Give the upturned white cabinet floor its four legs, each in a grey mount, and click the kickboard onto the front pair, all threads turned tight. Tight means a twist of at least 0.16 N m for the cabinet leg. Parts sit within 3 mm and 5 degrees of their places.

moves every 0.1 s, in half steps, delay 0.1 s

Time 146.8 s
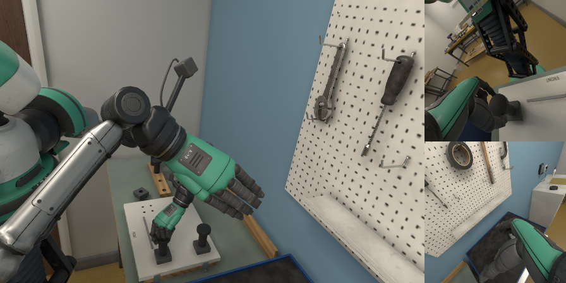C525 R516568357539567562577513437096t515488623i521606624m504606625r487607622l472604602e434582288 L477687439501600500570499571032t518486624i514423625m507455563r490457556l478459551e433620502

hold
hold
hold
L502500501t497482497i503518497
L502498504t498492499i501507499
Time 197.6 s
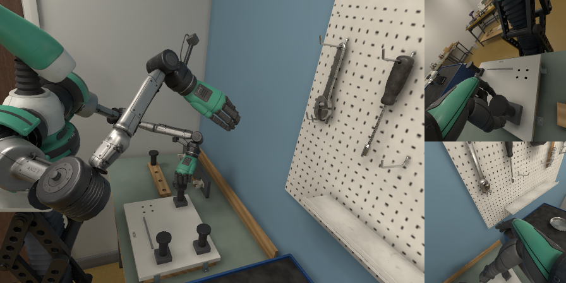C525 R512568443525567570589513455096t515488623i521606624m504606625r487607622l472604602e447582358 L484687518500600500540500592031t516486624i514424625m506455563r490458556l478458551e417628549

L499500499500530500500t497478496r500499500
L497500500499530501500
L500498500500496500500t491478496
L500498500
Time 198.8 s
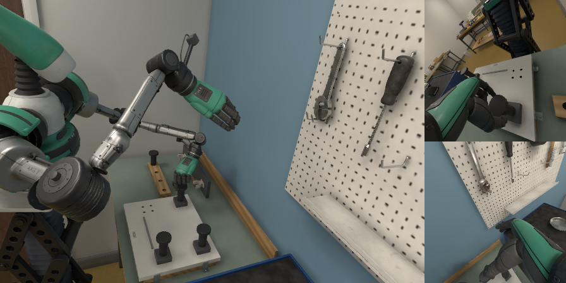C525 R512568443525567570589513455096t515488623i521606624m504606625r487607622l472604602e447582358 L484686518500600500552500586033t518487624i513422625m506455563r490457556l478458551e420627546

Lt499502500i500498500
Lt499504500i500495500m500500501r500501501l500500501
Lt498507500i501492500m500501505r500502504l501502504
Lt498505500m500502507r500501503l500501503
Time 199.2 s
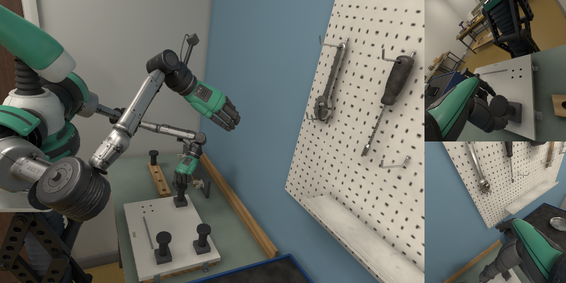C525 R512568443525567570589513455096t515488623i521606624m504606625r487607622l472604602e447582358 L484686518500600500552500585038t518490625i513419626m506455563r490457556l478458551e420627546

Lt498502500m500501507r500501506l501502505
L500498500t499502500i501497500m500500506l500500503
L498476507500494500500t499506500i501493500r500500504l500500503
L495454515501486501500r500500502l500500502
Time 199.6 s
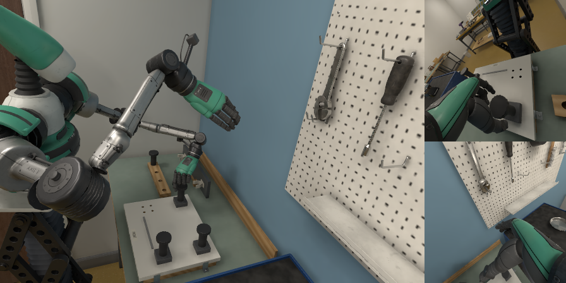C525 R512568443525567570589513455096t515488623i521606624m504606625r487607622l472604602e447582358 L484686518500600500552500585045t516495625i514412626m506457572r490459562l478460556e420627546

L493460522501464504500r500500502
L492480526501442507500
L491494529501430510500r500501501l501500501
L490500531501428510500r500501501
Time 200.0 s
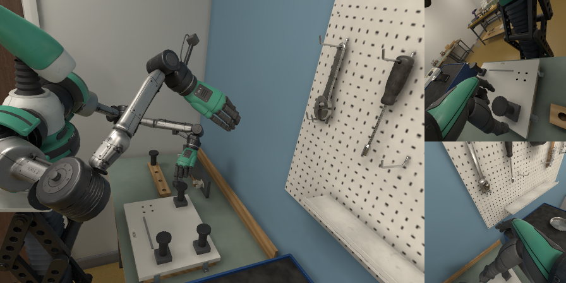C525 R512568443525567570589513456096t515488623i521606624m504606625r487607622l472604602e447582358 L483679522497600501528499596054t515500625i515406626m506457574r490459565l478460558e414627553

L490502531500428508500e438500545
L491502529498430507500l500501501
L493502531497430508500
L490502531495428510500
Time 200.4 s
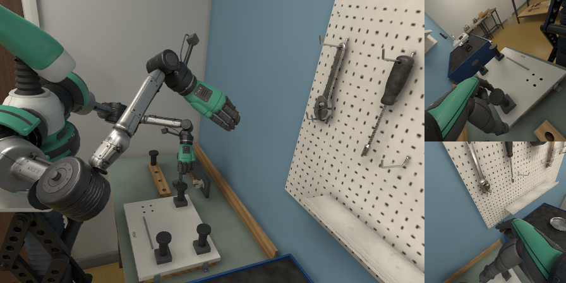C525 R512568443525567570589513456096t515488623i521606624m504606625r487607622l472604602e447582358 L481679529491600498475499597054t515500625i515406626m506457574r490460566l479461559e400627562

L490502531494428508500
L490502531495430507500
L490502531494430505500
L488502532494428505500
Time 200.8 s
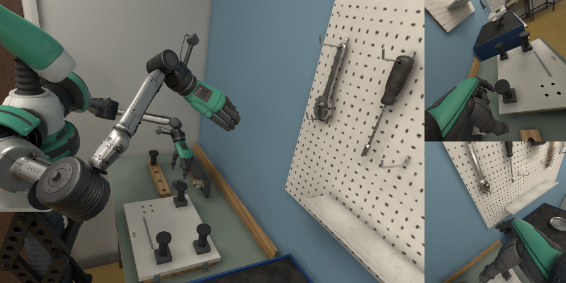C525 R512568443525567570589513456096t515488623i521606624m504606625r487607622l472604602e447582358 L479680535489599489429499570054t515500625i515406626m506457574r490460566l479461560e387625569

L488504532491428505500
L490504531490428504500
L490504531491428502500
L487502531493428501500
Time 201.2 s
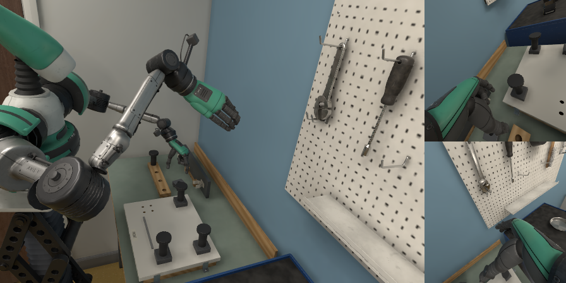C525 R512568443525567570589513456096t515488623i521606624m504606625r487607622l472604602e447582358 L477680542495598479403500523054t515500625i515406626m506457574r490460566l479461560e375618575

L486502529493428501500
L486504529492428500500
L489504529492428500500
L489504529492428497500
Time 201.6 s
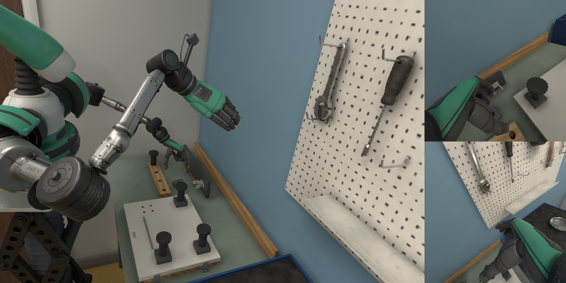C525 R512568443525567570589513456096t515488623i521606624m504606625r487607622l472604602e447582358 L474681548508596474404500470054t515500625i515406626m506457574r490460566l479461560e369611577

L489506529493426495500
L487510528494426497500e495540486
L489514524496426496500
L491520519496428496500
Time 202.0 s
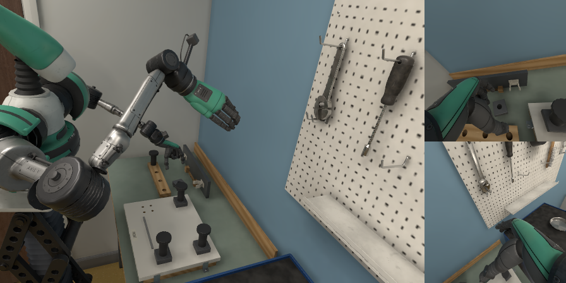C525 R512568443525567570589513456096t515488623i521606624m504606625r487607622l472604602e447582358 L472682554524594478433500425054t515500625i515406626m506457574r490460566l479461560e366616575

L492526512497428494500
L494530505497426494500
L494534500497426494500
L497534494500428494500e546576434
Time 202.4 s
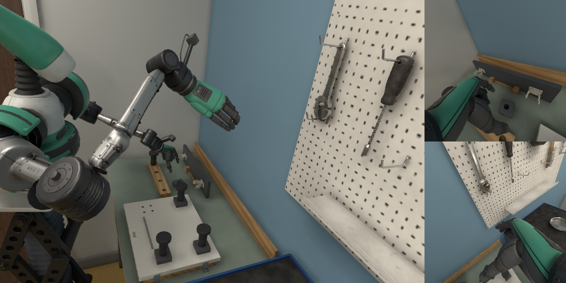C525 R512568443525567570589513455096t515488623i521606624m504606625r487607622l472604602e447582358 L471687558538592492481500402054t515500625i515406626m506457574r490460566l479461560e368633566

L502534493502428493500e556566431
L503534492503428494500e560556427
L505536493502436496500
L507540496502448496500
